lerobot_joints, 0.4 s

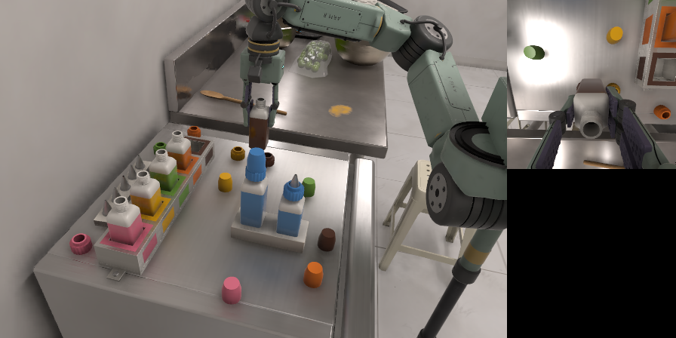R joints 79 112 -71 103 -63 103 -61, 636 -164 133, -1 0 -100, 100 3 -1, 39. Torso joints 573. Base. Camera 466 581 538, 19 -79 -58, -96 -26 5
{"j1.pos": 78.8, "j2.pos": 112.2, "j3.pos": -70.9, "j4.pos": 103.0, "j5.pos": -63.0, "j6.pos": 102.6, "j7.pos": -60.9, "grip.pos": 33, "t1.pos": 572.9, "forward.pos": 0.0, "left.pos": 0.0, "turn_left.pos": 0.0}

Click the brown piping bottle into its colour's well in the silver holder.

{"j1.pos": 62.1, "j2.pos": 114.0, "j3.pos": -77.7, "j4.pos": 84.9, "j5.pos": -66.3, "j6.pos": 103.4, "j7.pos": -62.6, "grip.pos": 25, "t1.pos": 573.0, "forward.pos": -0.1, "left.pos": 0.1, "turn_left.pos": 0.0}
